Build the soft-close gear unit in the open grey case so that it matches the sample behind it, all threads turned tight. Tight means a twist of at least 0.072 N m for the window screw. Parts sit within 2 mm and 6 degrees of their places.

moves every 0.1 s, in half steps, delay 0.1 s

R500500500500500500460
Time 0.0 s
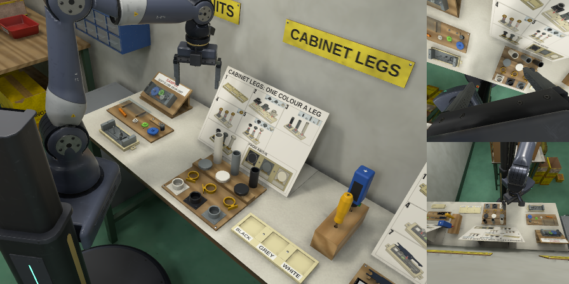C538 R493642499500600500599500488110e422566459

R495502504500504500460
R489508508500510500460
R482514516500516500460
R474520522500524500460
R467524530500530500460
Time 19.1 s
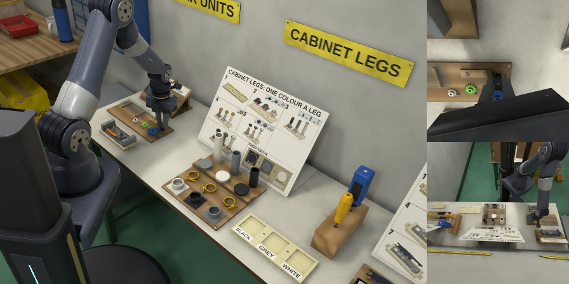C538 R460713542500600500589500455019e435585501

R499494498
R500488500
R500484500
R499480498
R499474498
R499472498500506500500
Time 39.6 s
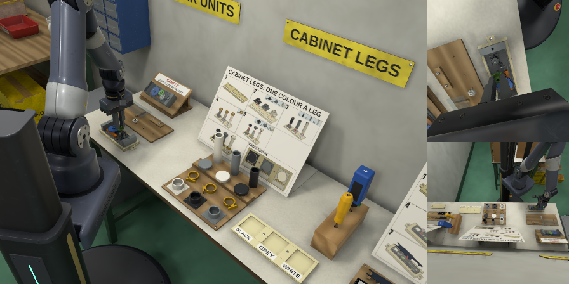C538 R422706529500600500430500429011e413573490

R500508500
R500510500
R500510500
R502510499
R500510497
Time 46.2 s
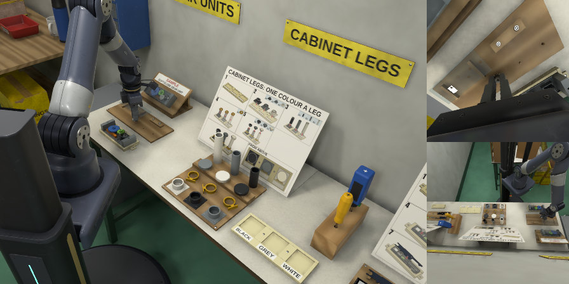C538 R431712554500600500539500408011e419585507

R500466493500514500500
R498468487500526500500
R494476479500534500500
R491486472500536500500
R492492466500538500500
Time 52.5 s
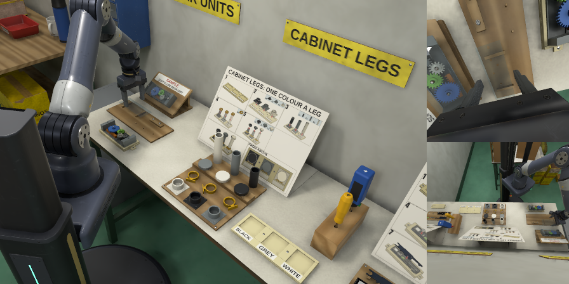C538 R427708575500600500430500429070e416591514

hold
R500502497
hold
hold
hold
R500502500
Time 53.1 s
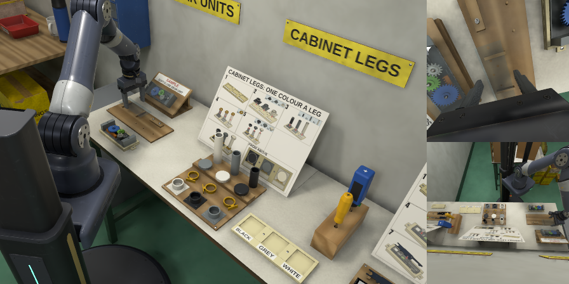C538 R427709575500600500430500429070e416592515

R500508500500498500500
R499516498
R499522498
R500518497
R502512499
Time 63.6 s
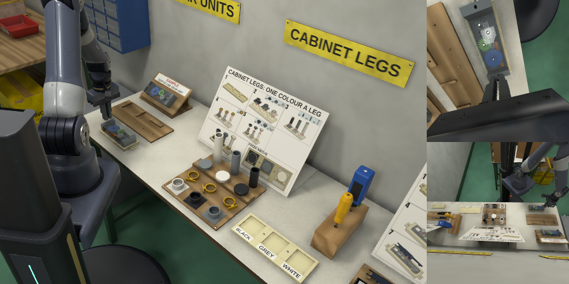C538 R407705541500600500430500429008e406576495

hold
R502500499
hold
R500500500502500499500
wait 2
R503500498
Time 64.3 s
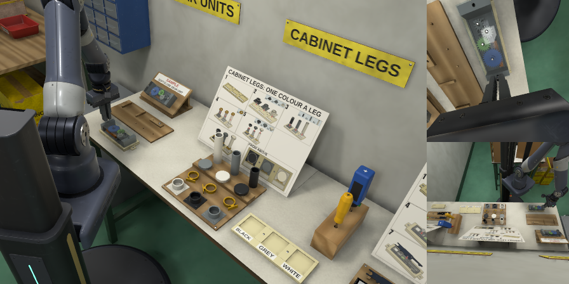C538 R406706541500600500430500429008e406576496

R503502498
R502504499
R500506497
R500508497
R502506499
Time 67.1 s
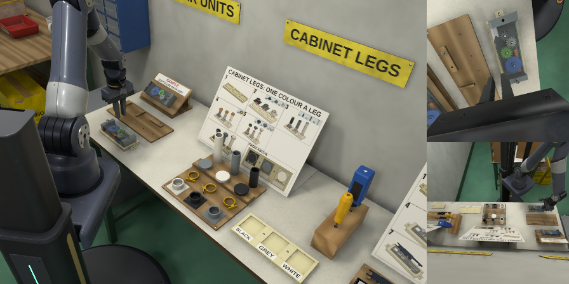C538 R422702543500600500430499429016e413576495

R592500513
R592500513
R590502513
R578508511
R555524507
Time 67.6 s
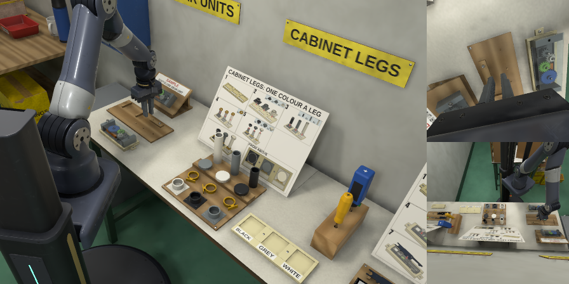C538 R448703547499600500430499429016e426580498

R528536501
R508532501
R502522499
R499512498
R499504498
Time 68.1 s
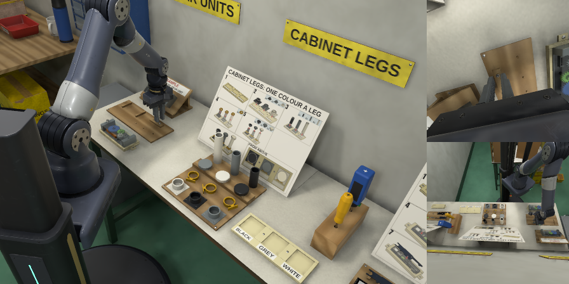C538 R456710548500600499430499429016e432585503

hold
R499500498
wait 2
R502500499
R502506499
R502510499
R500512497
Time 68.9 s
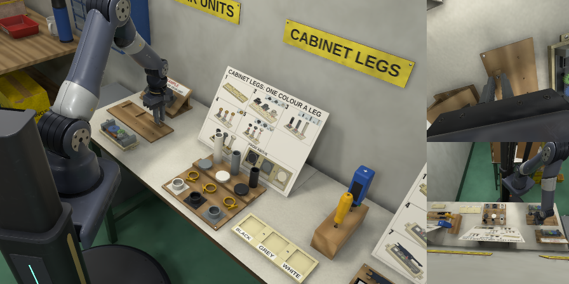C538 R456712548500600500430500429016e432586503

R499512498
R500510500
hold
hold
hold
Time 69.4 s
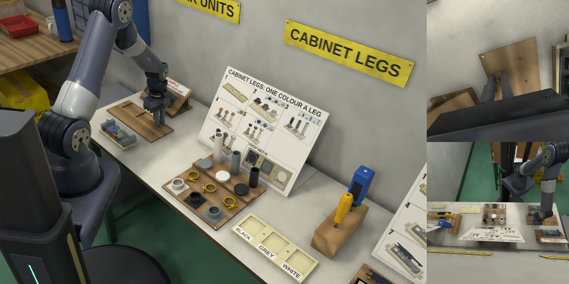C538 R456714548500600500430500429016e433588505

R500500497500498500484
hold
R499500498500500500500
hold
R499494498
R499482498
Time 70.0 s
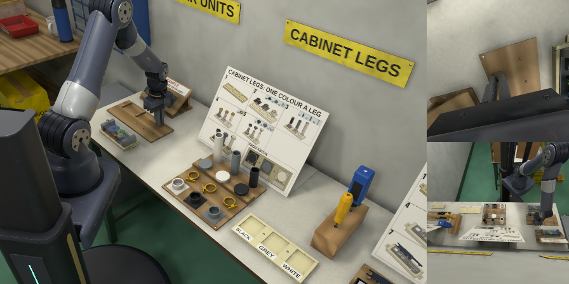C538 R456714548500600500430500428008e433588505

R499464498
R496446495
R483448478
R462468449
R446486428
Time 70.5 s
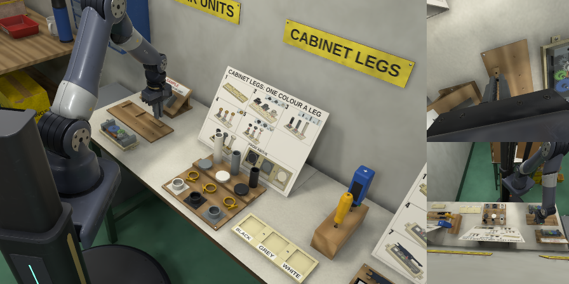C538 R454705546500600500430500428008e430582498

R440494423
R441498424
R442498426
R448498434
R458500444
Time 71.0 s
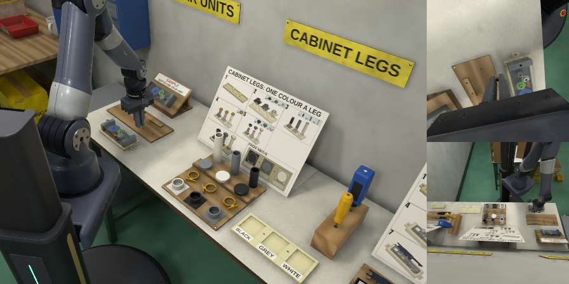C538 R439703526500600500430500428008e421573486

R469504458
R481508474
R492508489
R498506494
R500504497
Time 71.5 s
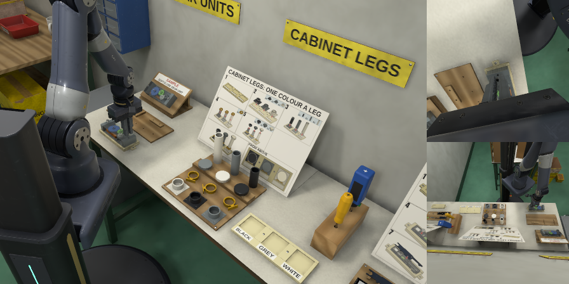C538 R431704517500600500430500428008e418570482

hold
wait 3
R500500500
R498502501
R500504503
R501504502
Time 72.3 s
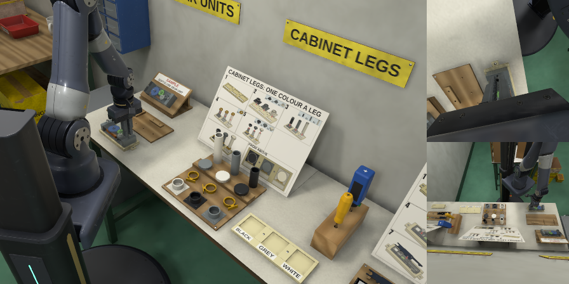C538 R431705517500600500430500428008e418571483

R500506500
R499508498503500500500
R500506497
R500500500500500500500
hold
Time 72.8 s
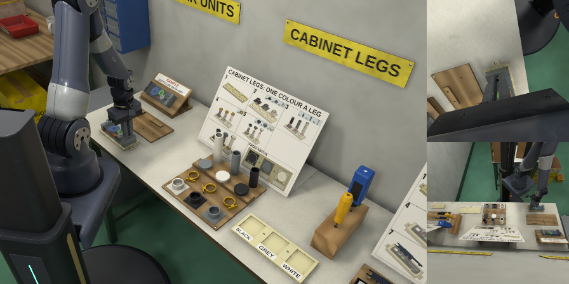C538 R431707517500600501430501428008e418571484

hold
R502500499
hold
hold
R500502497
R502504496500502500500
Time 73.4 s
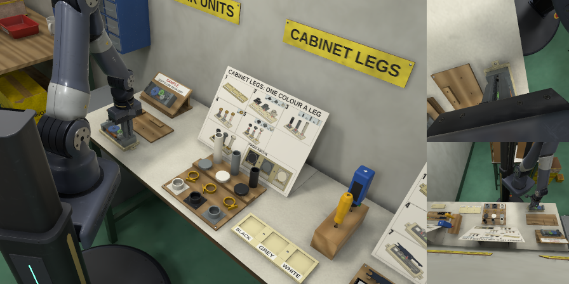C538 R431707517500600500430500428008e418571484

hold
hold
R502502499
hold
hold
R499498498498500501540
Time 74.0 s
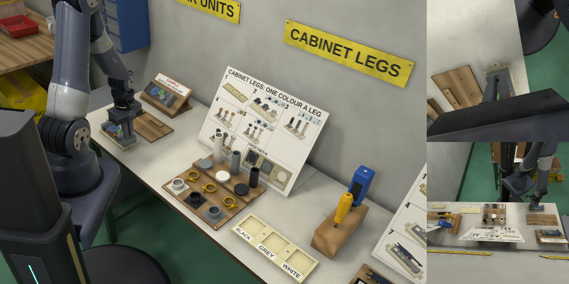C538 R432707517500600501430500429008e419572485

R499498498498500501540
R502496499500500500540
R502494499500500500539
R500488500
R500480500500498500500
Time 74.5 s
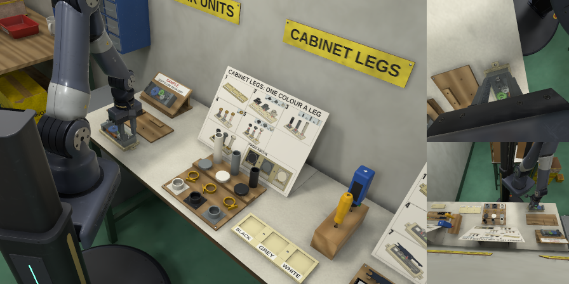C538 R431706516500600500430500429041e419571484

R500460500500486500500
R500442500500472500500
R502434499500466500500
R502434499500468500500
R500450500500474500500
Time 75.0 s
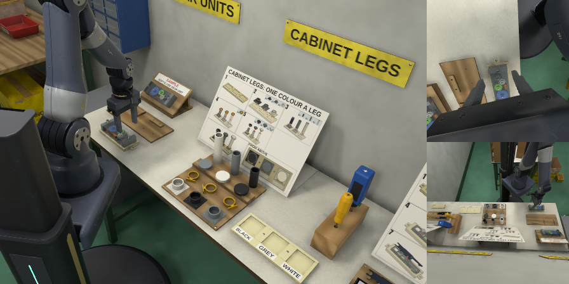C538 R431694516500600500443500418062e414567472

R500468500500482500500
R500486500
hold
hold
R502500499
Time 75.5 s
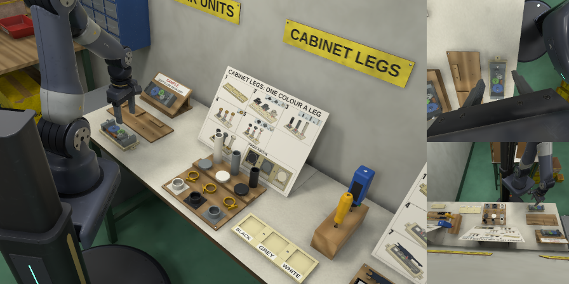C538 R431687517500600500455500411062e411565465

B500499500
B497493496
B493483489
B487470482
B483460476
B479452470
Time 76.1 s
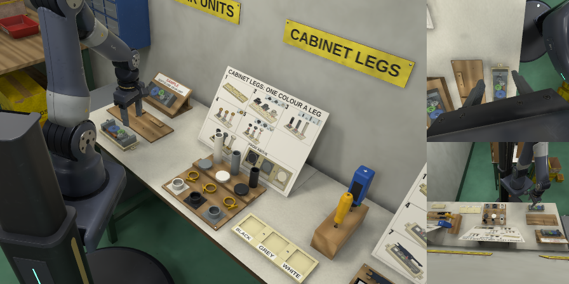C538 R440687512500600500452500412062e419565461

B477447467
B475444465
B476445466
B478449469
B481456473
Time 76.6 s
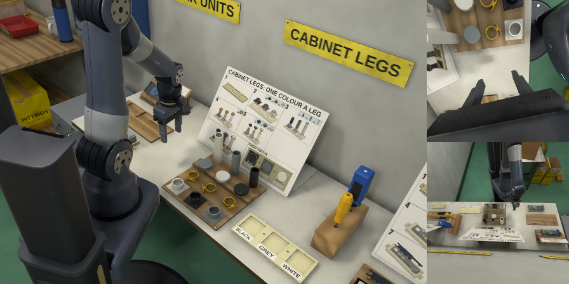C538 R476687490500600500442500419062e448565442

B485466479
B490477486
B496490494
hold
hold
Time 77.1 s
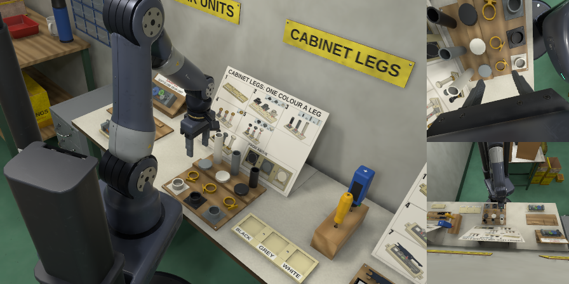C538 R496686475500600500436500423062e464565430

hold
hold
R512496495500496500500
R525492490500490500500
R544486482500482500500
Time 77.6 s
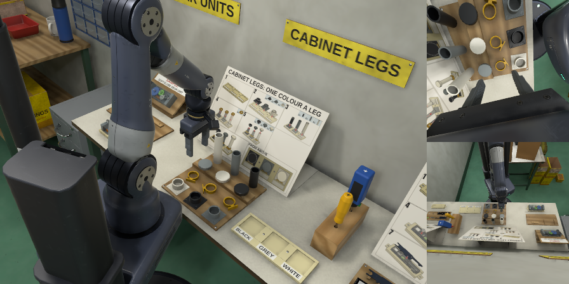C538 R496686475500600500437500422062e464565430

R562480477500476500500
R576476470500472500500
R587474466500466500500
R592474463500464500500
R592472463500464500500
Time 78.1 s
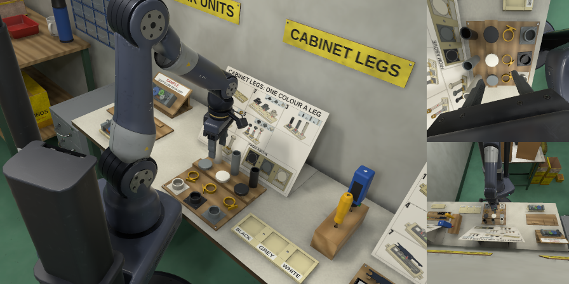C538 R513681469500600501457500409062e467565428

R591472465498466499500
R591472465498466499500
R591474465498464499500
R591474465498464499500
R590474466500466500500
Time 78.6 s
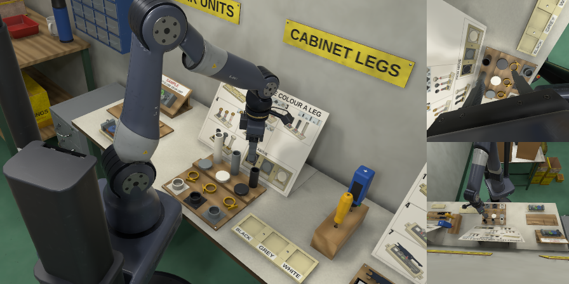C538 R539673459500600500490500401062e477567428

R591472465500466500500
R589472463498466499500
R591472465498464499500
R591474465500464500500
R588476465500466500500
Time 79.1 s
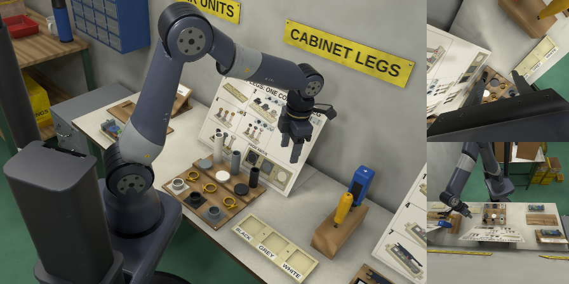C538 R564665449500600500523500403062e491572428

R588478465501466498500
R591482465500466497500
R592486463498466499500
R591490465500466500500
R584494466500468500500
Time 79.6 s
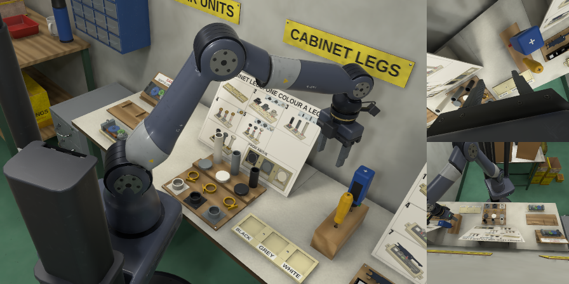C538 R589660439500600500554500416062e508582426

R577498468498470499500
R560500475500478497500
R543500484501486498500
R526498491
R515500495
